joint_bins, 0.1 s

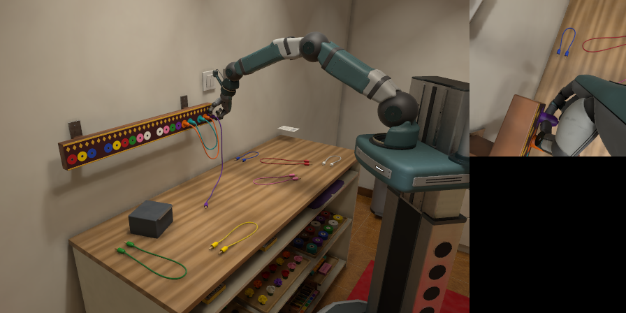R joints 45 53 61 44 111, 601 -513 1103, 75 3 -66, -56 -50 -67, 2, tips 16 35 106, 18 59 108, 6 45 62. Torso joints 757. Base. Camera 710 968 1506, -13 -92 -37, -99 15 0

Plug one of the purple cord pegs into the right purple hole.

128 126 131 126 128 0 126 118 134 126 137 135 128 128 128 128 128 128 128
